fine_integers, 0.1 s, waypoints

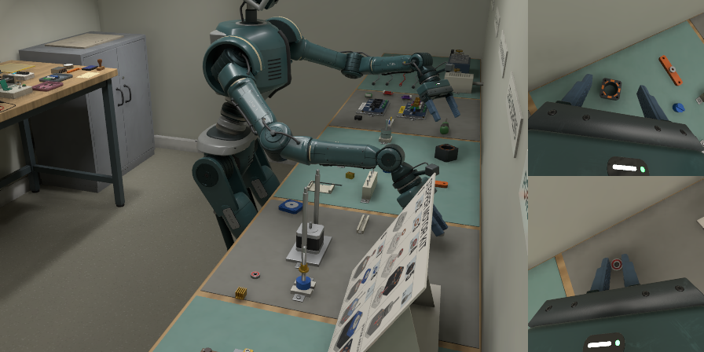R 694 -471 47, 65 -17 -74, -26 -97 0, 21. L 664 150 148, 52 -44 -73, -65 -76 0, 80. Base. Camera 701 -1765 714, -31 86 -40, 94 33 0
69352,-47078,4708,28203,-3691,10991,2083,66382,15047,14757,25456,-9312,9947,8000,0,0,0

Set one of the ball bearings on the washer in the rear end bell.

65712,-37337,6080,29439,440,11416,1213,66481,14975,14717,25462,-9310,9948,8000,-11,1,2
